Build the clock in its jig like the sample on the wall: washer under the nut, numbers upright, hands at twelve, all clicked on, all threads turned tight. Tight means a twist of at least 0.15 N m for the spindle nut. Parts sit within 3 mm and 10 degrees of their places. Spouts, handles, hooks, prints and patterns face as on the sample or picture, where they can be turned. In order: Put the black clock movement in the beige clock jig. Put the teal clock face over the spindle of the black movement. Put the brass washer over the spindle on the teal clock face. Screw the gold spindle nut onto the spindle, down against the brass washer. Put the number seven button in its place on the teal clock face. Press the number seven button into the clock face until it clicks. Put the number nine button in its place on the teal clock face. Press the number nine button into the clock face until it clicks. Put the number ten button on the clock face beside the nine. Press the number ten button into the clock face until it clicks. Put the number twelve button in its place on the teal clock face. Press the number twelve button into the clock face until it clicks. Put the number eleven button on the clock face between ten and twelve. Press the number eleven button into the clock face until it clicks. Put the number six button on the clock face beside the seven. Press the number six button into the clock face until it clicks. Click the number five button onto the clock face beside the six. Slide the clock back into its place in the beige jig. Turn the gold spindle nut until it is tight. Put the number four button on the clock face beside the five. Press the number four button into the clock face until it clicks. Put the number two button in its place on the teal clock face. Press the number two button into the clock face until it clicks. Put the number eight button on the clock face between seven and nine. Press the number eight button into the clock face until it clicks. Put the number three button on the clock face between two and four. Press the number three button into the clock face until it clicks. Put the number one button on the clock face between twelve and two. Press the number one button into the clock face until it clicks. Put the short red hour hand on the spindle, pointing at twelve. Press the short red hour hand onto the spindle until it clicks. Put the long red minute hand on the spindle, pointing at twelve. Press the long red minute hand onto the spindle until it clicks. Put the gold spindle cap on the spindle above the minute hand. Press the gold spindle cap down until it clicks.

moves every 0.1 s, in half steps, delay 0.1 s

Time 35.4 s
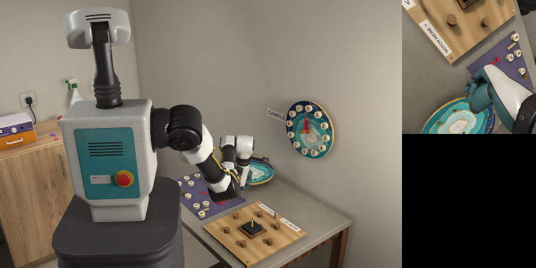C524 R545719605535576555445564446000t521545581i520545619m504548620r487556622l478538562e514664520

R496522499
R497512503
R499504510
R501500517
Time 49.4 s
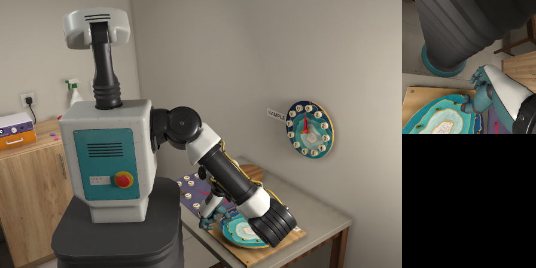C524 R510708525535593512407536489018t517523606i517569608m506544574r490540566l479539560e536653450

R459506579501510504500t500501500
R448508601497510510500i500498499
R443508612496510511500t501509497i502490496m500500498r500500498l500501498
R441510618496512513500t500504499i500496499m500500499r500500499l500501499
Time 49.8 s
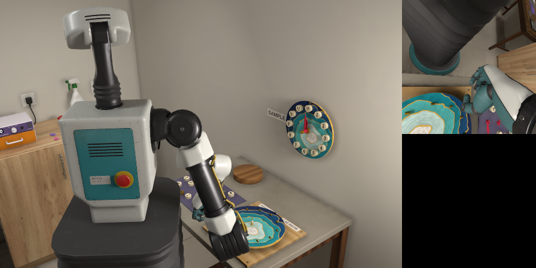C524 R501710543531595509405531495014t517525606i518566607m506544574r490540566l479539560e508674468

R441510618496512513500t501510497i502491497m500500497r500500497l500500498
R442510616496512513500t500498502i499506503m500500501r500500501l500500501
R442510616498512514500t500497502i499506502
R442510616498514512500
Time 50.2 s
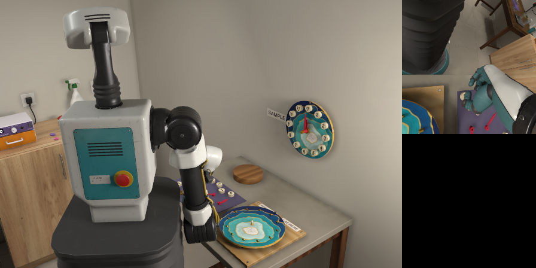C524 R489712567522598504402522503010t517529606i518565607m506543573r490540566l479539559e492678492

R444510615500514513500m500500501
R443512617500514513500
R444512615500512515500
R442512614500512515500
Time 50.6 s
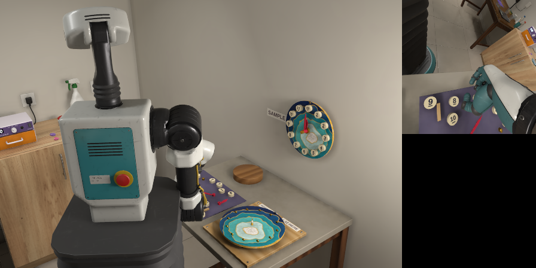C524 R478715590513599501401513511014t517527607i517568608m506543574r490540566l479539560e484673513

R442510614502514515500
R446510609502514513500
R450510602502514513500
R460512582501510511500
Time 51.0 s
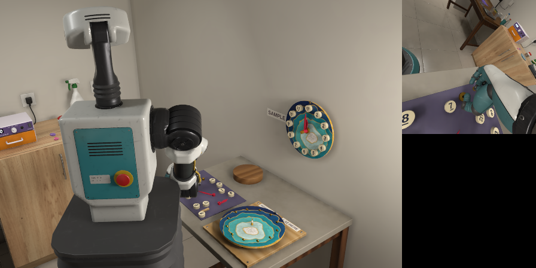C524 R467718612504600499402504520014t517527607i517568608m506543574r490540566l479539560e481662533

R472516556502508507500
R484514531
hold
R498500501
